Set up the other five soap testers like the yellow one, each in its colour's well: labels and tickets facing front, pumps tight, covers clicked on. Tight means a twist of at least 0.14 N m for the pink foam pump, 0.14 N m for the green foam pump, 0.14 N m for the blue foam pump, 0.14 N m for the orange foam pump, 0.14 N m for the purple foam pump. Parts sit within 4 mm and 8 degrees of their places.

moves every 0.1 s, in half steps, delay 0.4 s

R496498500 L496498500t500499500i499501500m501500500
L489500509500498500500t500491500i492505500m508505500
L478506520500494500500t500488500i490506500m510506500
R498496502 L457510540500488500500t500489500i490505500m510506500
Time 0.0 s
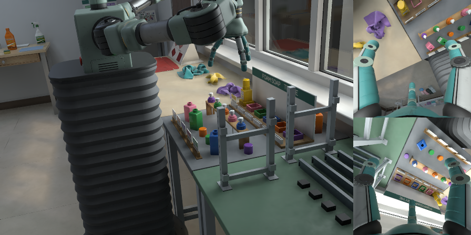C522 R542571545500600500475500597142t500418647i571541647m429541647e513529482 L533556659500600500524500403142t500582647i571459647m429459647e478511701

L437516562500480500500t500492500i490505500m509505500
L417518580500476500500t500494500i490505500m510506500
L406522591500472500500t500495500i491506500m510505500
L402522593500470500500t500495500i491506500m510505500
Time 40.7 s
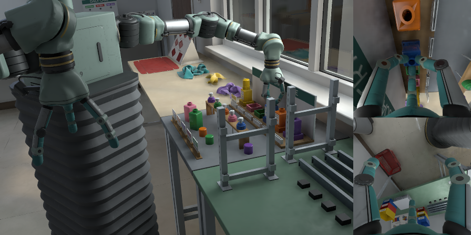C522 R441571408500600500565500576142t500418647i571541647m429541647e374529395 L588631600499600499424499435016t500516647i515492646m487492647e524547618

L496494500t500496498i496503498m504503498
L496488500500498500500t500501500i501500500m500499500
L488468499500484500500t500502500i502499500m498499500
L480448500500466500500t500503500i502499500m497498500
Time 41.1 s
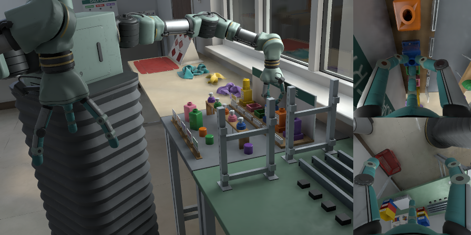C522 R441571408500600500565500576142t500418647i571541647m429541647e374529395 L588631600499600499424499435016t500516647i515492647m487493647e524547618

L466442499500434500500t500504500i503498500m496498500
L452450498500408500500i502499500m496498500
L444466497502386502500
L440476497502376502500
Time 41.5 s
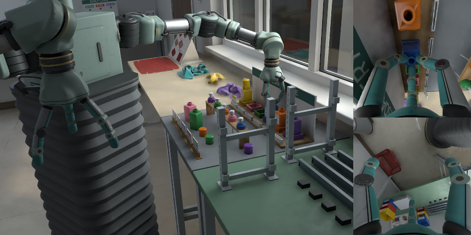C522 R441571408500600500565500576142t500418647i571541647m429541647e374529395 L586627600499600499429499429021t500518647i517491647m485491647e522546620

L438484497500372502500
L436490500500370500500
L436494500500370500500
L436496500502370502500
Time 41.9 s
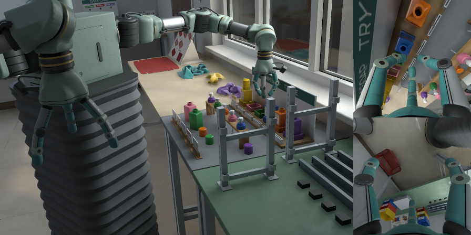C522 R441571408500600500565500576142t500418647i571541647m429541647e374529395 L578620599499600499483499402027t500522647i519490647m481489647e516543628

L436496498500370502500e468498527
Re504504498 L436498498500370502500e468502527
L438500497500368500500
L438500497500368500500
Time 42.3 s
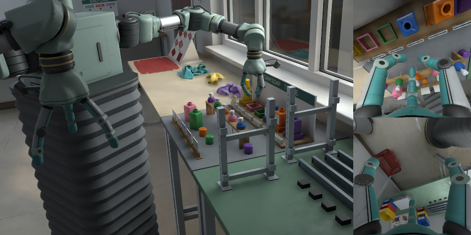C522 R441571408500600500565500576142t500418647i571541647m429541647e374529395 L567619599500600499556500417027t500522647i519490647m481489647e509541635

L436504498500370500500
L436504498500370502500
L436502498500370502500e470504519
L438502499502370500500e468508521
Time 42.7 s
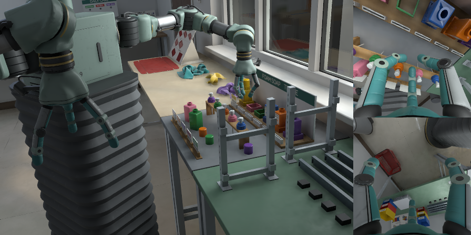C522 R441571408500600500565500576142t500418647i571541647m429541647e374529395 L558619599500600499596500472027t500522647i519490647m481489647e505541640

L440502497502376500500e472508519
L444504499500384500500e471510517
L456504498500408500500
L468504499500434500500
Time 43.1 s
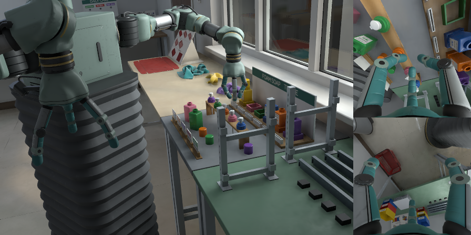C522 R441571408500600500565500576142t500418647i571541647m429541647e374529395 L547620598500600500588500547027t500522647i519490647m481489647e499541644

L482502500500462500500
L490502501
hold
L498500500
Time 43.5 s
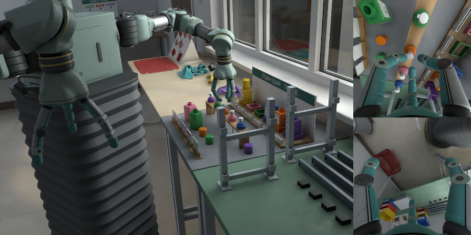C522 R441571408500600500565500576142t500418647i571541647m429541647e374529395 L539622598500600500542500591027t500522647i519490647m481489647e493542647

hold
hold
hold
hold
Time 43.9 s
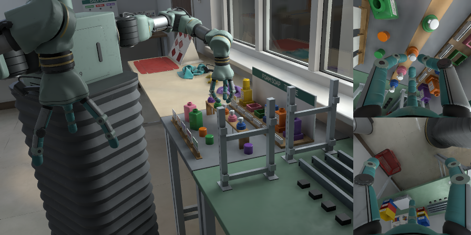C522 R441571408500600500565500576142t500418647i571541647m429541647e374529395 L537622598500600500531500595027t500522647i519490647m481489647e492543648

hold
L498498500
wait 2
L500516502500496500500t500507500i506496500m494496500
L500534502500490500500t500509500i507495500m492495500
L500550502500488500500
L498552500500490500500
L498544500
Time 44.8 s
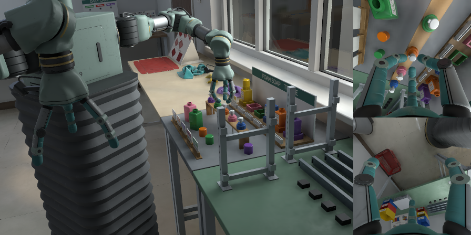C522 R441571408500600500565500576142t500418647i571541647m429541647e374529395 L537623598500600500531500595028t500522647i519489647m481489647e492543648

L498534500
L498518500
hold
hold
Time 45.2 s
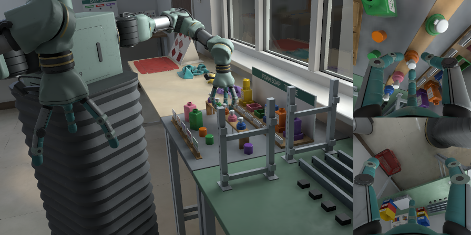C522 R441571408500600500565500576142t500418647i571541647m429541647e374529395 L538631598499600500525500597045t500531647i526485647m473485647e495543646

hold
Lt500493500i495503500m505503500
hold
Lt500493500i495503500m505503500
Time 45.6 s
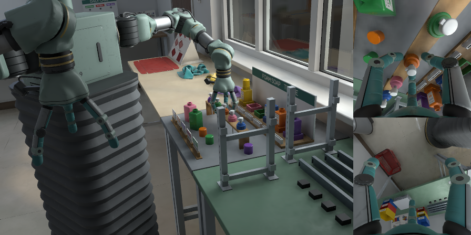C522 R441571408500600500565500576142t500418647i571541647m429541647e374529395 L538635598500600500525500597045t500531647i526485647m473484647e497543645

Lt500493499i495503499m505503499
Lt500493499i495503499m505503499
Lt500495498i495503498m505503498
Lt500488494i484510492m515509492
Lt500481490i475515485m524514486
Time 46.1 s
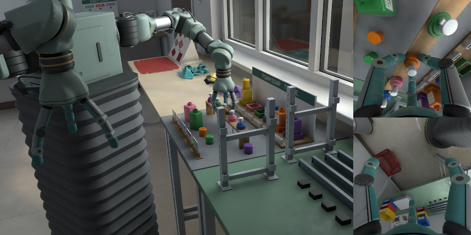C522 R441571408500600500565500576142t500418647i571541647m429541647e374529395 L538635598500600500525500597033t500524647i522487647m478487647e497543645

L498484500t500479489i473516483m527516484
L498462500
L498438500t500485493i480512489m519511490e477504514
L496424500t500486494i480511490m518511491e475502516
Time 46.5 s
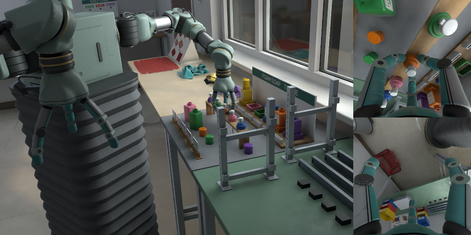C522 R441571408500600500565500576142t500418647i571541647m429541647e374529395 L538635598500600500525500597029t500521646i520488647m480488646e497543645

L496418500e479496514
L496418500t500485493i478511489m519512490e487488509
L504426498500500500500t500482491i476513486m522513487e496492502
L519438492t500480490i474514484m525514485
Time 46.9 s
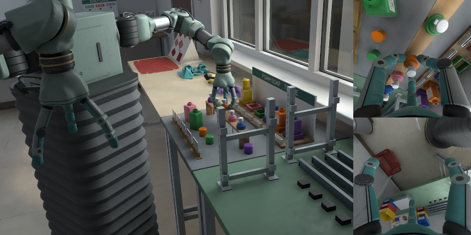C522 R441571408500600500565500576142t500418647i571541647m429541647e374529395 L538628598500600500525500597028t500521646i520489646m481488646e495543646

L545452484i473515483m526515484
L570464474t500485493i479511489m519512490
L593474466t500486494i480511490m518511491
L605480461
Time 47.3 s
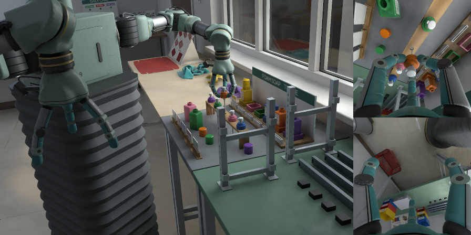C522 R441571408500600500565500576142t500418647i571541647m429541647e374529395 L538615598500600500525500597028t500520646i520488646m480488646e491542649

L611486458
L611488458
L611490458t500484493i479512489m520512490
L611490460t500482491i477513486m523513487
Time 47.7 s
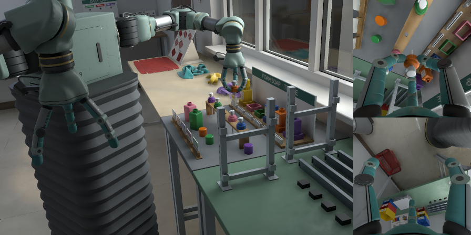C522 R441571408500600500565500576142t500418647i571541647m429541647e374529395 L551609594500600500525500597028t500521646i520488646m480488646e499542644

L609492460t500480490i474515484m525514485e576496405
L605494461i473515483m526515484e572496401
L589494466e560494406
L568494476
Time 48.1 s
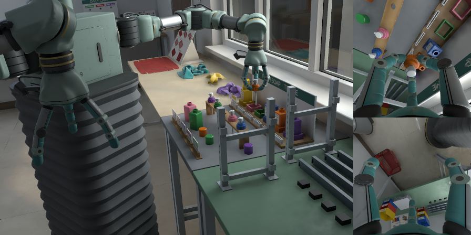C522 R441571408500600500565500576142t500418647i571541647m429541647e374529395 L571608587499600500525500597028t500521646i520488646m480488646e514541631

L541494486
L518496494t500485493i480511489m519511490
L502500498t500486494i481511490m518511491
R496498500 L498500500
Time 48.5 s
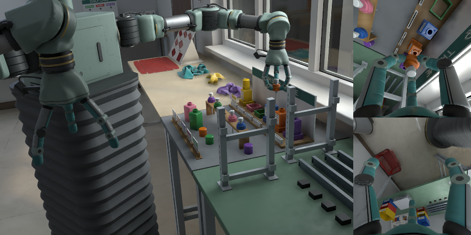C522 R441571408500600500565500576142t500418647i571541647m429541647e374529395 L589608581499600500525500597028t500520646i519488646m480488646e526540615

L498500500
hold
L496498498
hold
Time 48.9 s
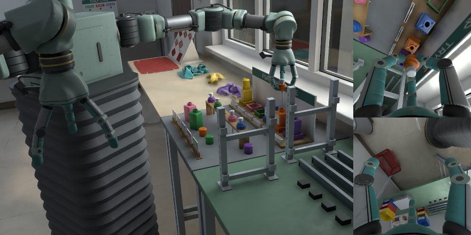C522 R441571408500600500565500576142t500418647i571541647m429541647e374529395 L593608579500600500525500597028t500521646i520488646m480488646e529540609

hold
hold
hold
L496512502
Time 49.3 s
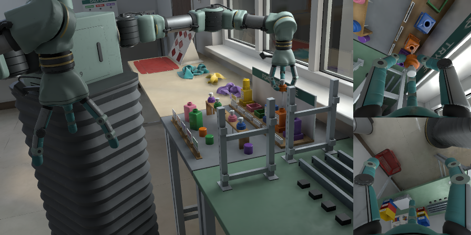C522 R441571408500600500565500576142t500418647i571541647m429541647e374529395 L593608579500600500525500597028t500521646i520488646m480488646e529541609

L496528502
L496550502
L498562500
L498570500
L496568500
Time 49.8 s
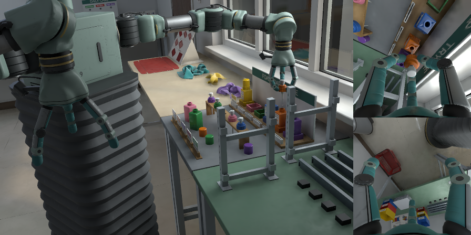C522 R441571408500600500565500576142t500418647i571541647m429541647e374529395 L593609579500600500525500597028t500521646i520488646m480488646e529541609

L496554500
L496540500
L496526500
L496518500500500498500
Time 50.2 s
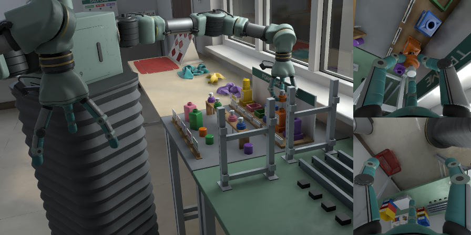C522 R441571408500600500565500576142t500418647i571541647m429541647e374529395 L593621580500600500525500597028t500521646i520488646m480488646e530545608

L498510500m519510490
hold
Lt500484493i479511489m521511489
Lt500482491i477513487m523512487
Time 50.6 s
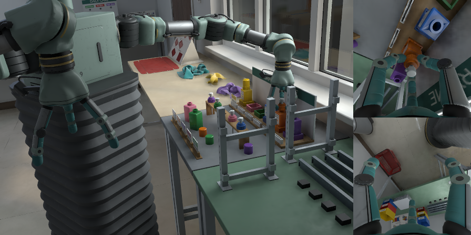C522 R441571408500600500565500576142t500418647i571541647m429541647e374529395 L593628580500600500525500597028t500521646i520488646m480488646e530549606

Lt500480490i474514485m525514485
L496498498500506498500t500479489i473515484m526514484
L490498497503538494500
L484496497505576488500t500480490
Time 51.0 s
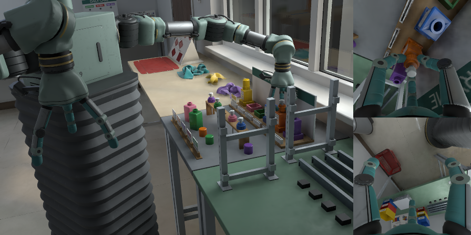C522 R441571408500600500565500576142t500418647i571541647m429541647e374529395 L593629580500600500524500597028t500521646i520488646m480488646e530549606

L484498497507610489500
L490498499508626495500
L494500499508634499500
L496500500508636501500
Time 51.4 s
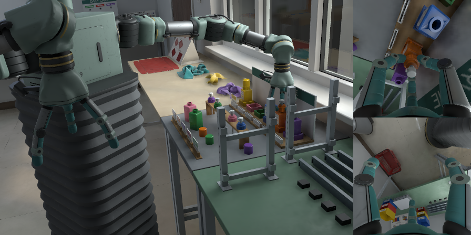C522 R441571408500600500565500576142t500418647i571541647m429541647e374529395 L593629579502600501535499594028t500520646i519488646m480488646e530549607

L496500500508636501500
L496500500510634503500
L496500500510634503500e507494487
L496500500508634503500
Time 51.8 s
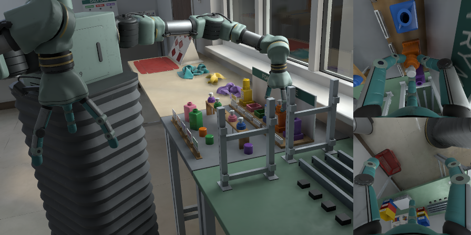C522 R441571408500600500565500576142t500418647i571541647m429541647e374529395 L592629579507600501593493536028t500520646i519488646m480488646e528548610

L496500502508636501500
L496500502508636501500
L494500503508636501500
L494500501508634503500
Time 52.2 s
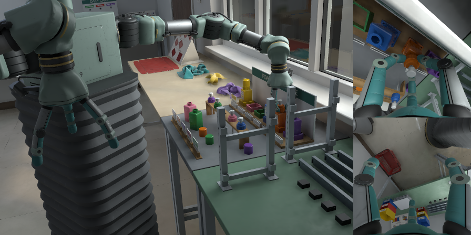C522 R441571408500600500565500576142t500418647i571541647m429541647e374529395 L592629579506600502594495467028t500520646i519488646m480488646e529548610

L496500502510634503500
L496500502510634503500
L496500502510636501500
L496500502508636501500
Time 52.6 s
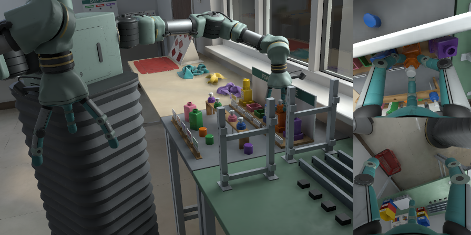C522 R441571408500600500565500576142t500418647i571541647m429541647e374529395 L592629579507600501541498409028t500520646i519488646m481488646e529547610

L496498502508634501500e505492492
L496498502508632503500
L502500504505624508500
L508500505501610512500
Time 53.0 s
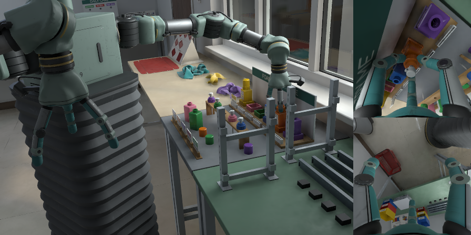C522 R441571408500600500565500576142t500418647i571541647m429541647e374529395 L592630579507600501463504407028t500520646i519488646m481488646e529546609

L508500505501574512500
hold
hold
hold
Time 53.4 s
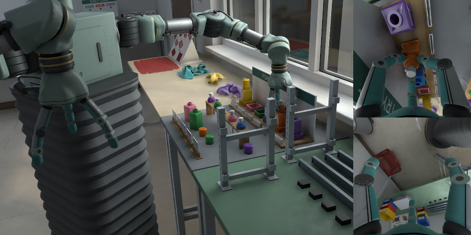C522 R441571408500600500565500576142t500418647i571541647m429541647e374529395 L592630579504600500409504459028t500520646i519488646m481488646e529545609

hold
Lt500485493i479512489m520511490
L498490500500498500500t500495498i493504497m507504497
L498464500500484500500t500501500i501500500m499500500
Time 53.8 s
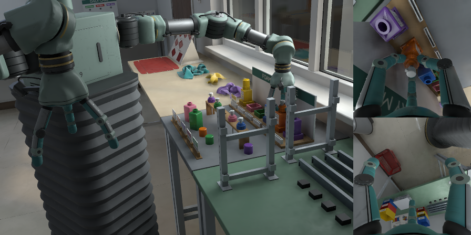C522 R441571408500600500565500576142t500418647i571541647m429541647e374529395 L593630579500600500402500482028t500520646i519488646m481488646e531546605

L496432500500464500500t500502500i502499500m498499500
L490412497500432500500t500503500i502499500m498499500
L480414496500404500500t500503500i503498500m497498500
L473444494500382500500t500506500i503498500
L471476494500372500500i503499500m497499500
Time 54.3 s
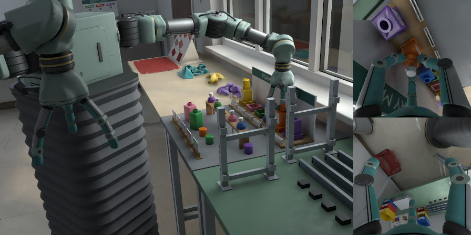C522 R441571408500600500565500576142t500418647i571541647m429541647e374529395 L593627580500600500403500477032t500522647i521487647m479487646e531545605

L480496496500368500500
L490500497500366500500
L496498498500366500500
L496496498500364500500
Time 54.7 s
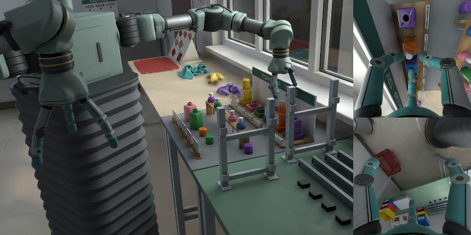C522 R441571408500600500565500576142t500418647i571541647m429541647e374529395 L590615579500600500430500428040t500527647i524485647m476485647e529540610

L496496498500364500500
L496494500500364500500e505498493
L498496500500366500500
L498496500500366500500
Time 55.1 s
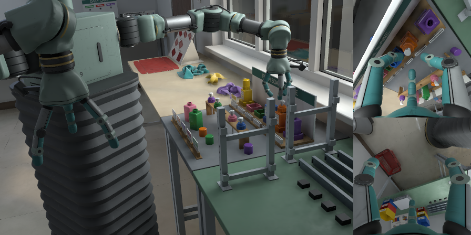C522 R441571408500600500565500576142t500418647i571541647m429541647e374529395 L589615578500600500503500400042t500529646i525485647m475485646e528541612

L498496498500366498500
L496494498500366498500
L496494500500366500500
L496494500500364500500
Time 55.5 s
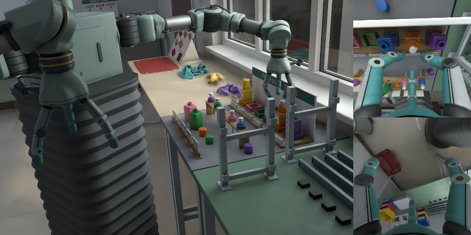C522 R441571408500600500565500576142t500418647i571541647m429541647e374529395 L589615578500600500575500433042t500529646i525485647m475485646e528541612

L498496500500364500500
L498496498500366500500
L506496501500366500500
L514498505500366500500
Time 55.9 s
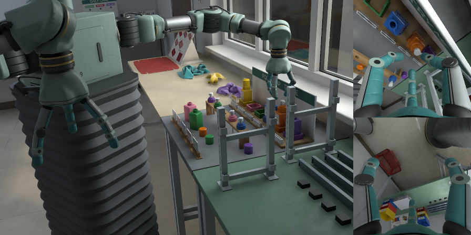C522 R441571408500600500565500576142t500418647i571541647m429541647e374529395 L589615578500600500598500518042t500529646i525485647m475485646e528542612

L521516506500370500500e513510471
L520538504500380498500e517518466
L512556503500406498500
L504564502500432498500
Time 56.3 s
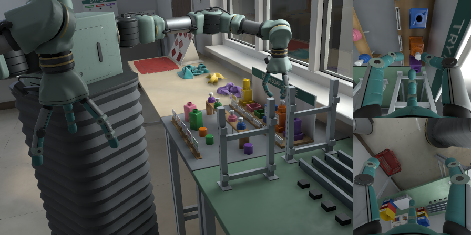C522 R441571408500600500565500576142t500418647i571541647m429541647e374529395 L589615578500600500563500577042t500529646i525485647m475485646e528543612

L498554502500462500500
L496538500
L496520500
hold
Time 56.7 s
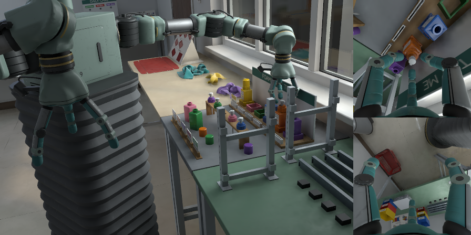C522 R441572408500600500565500576142t500418647i571541647m429541647e374529395 L593623579500600500497500600042t500529646i525485647m475485646e530547607

hold
hold
hold
hold
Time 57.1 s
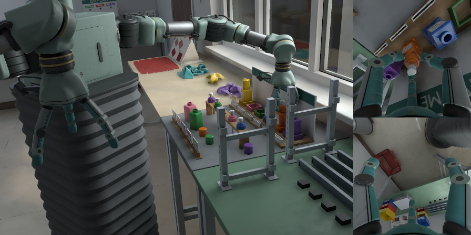C522 R441571408500600500565500576142t500418647i571541647m429541647e374529395 L593629579500600500489500599042t500529646i525485647m475485646e530550606

Lt500495500i496502500m504502500
hold
Lt500495500i496502500m504502500
Lt500495500i496503500m504503500
Lt500495500i496503500m504503500
Lt500499499i498501499m501501499
Lt500492496i488506494m511506494
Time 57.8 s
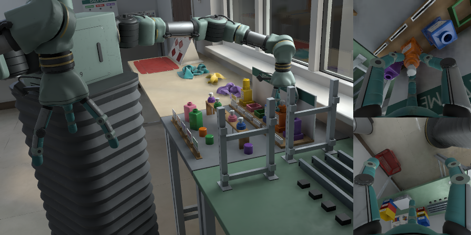C522 R441571408500600500565500576142t500418647i571541647m429541647e374529395 L593629579500600500490500599036t500526646i523487647m477487647e530550606

Lt500484492i479512488m521512488
Lt500479490i474515484m527515484
Lm526514485
L494494497502520496500
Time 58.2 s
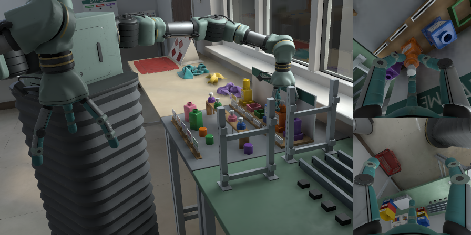C522 R441571408500600500565500576142t500418647i571541647m429541647e374529395 L593629579500600500490500599032t500523647i521488647m479488647e530550606

L488496495503558490500
L486496495505594488500
L488496497505618492500m526512485
L492498499508628497500
